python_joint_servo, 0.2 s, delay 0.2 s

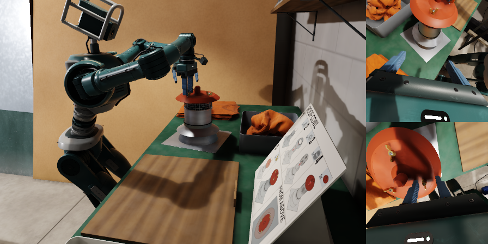R joints 108 32 -87 100 -72 100 98, 430 -106 1057, 0 0 -100, -47 -88 0, 43. L joints 129 63 -124 109 -38 55 -54, 441 173 1056, 11 -71 -69, -99 -15 1, 104. Torso joints 347. Base. Camera 362 -1237 1311, 4 94 -33, 100 -5 -3
right.servo_j([1.888, 0.554, -1.517, 1.737, -1.265, 1.744, 1.709])
right.gripper.move(0.043)
left.servo_j([2.256, 1.103, -2.160, 1.896, -0.659, 0.958, -0.938])
left.gripper.move(0.104)
torso.move(0.347)
base.move(0.000, 0.000, 0.000)

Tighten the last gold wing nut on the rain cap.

right.servo_j([1.885, 0.620, -1.515, 1.751, -1.274, 1.759, 1.648])
left.servo_j([2.257, 1.103, -2.160, 1.897, -0.659, 0.958, -0.937])
